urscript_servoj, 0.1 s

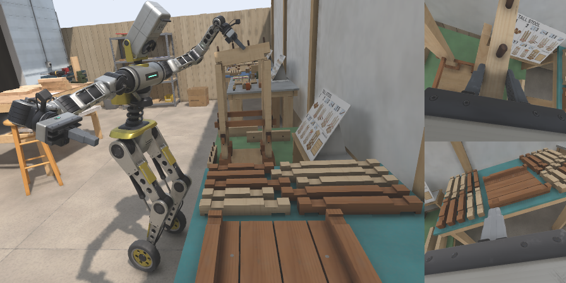R joints -14 79 46 42 -60 72 -69, 386 -740 634, 92 12 -37, 13 -99 2, 0. L joints 117 73 -74 92 -97 93 -146, 483 444 789, 66 6 -75, 25 -96 14, 38. Torso joints 398. Base. Camera 930 -1254 855, -36 87 -35, 93 35 -8
servoj([-0.2407, 1.3817, 0.8093, 0.7399, -1.0464, 1.2497, -1.1956]) # right
rq_move(255) # right
servoj([2.0404, 1.2735, -1.2951, 1.5989, -1.7014, 1.6265, -2.5459]) # left
rq_move(168) # left
set_torso([0.398])
set_base([0.000, 0.000, 0.0000])

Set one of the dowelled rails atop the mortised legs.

servoj([-0.2411, 1.3808, 0.8119, 0.7394, -1.0476, 1.2509, -1.1963]) # right
servoj([2.0339, 1.2774, -1.2967, 1.6103, -1.7025, 1.6259, -2.5398]) # left
rq_move(191) # left
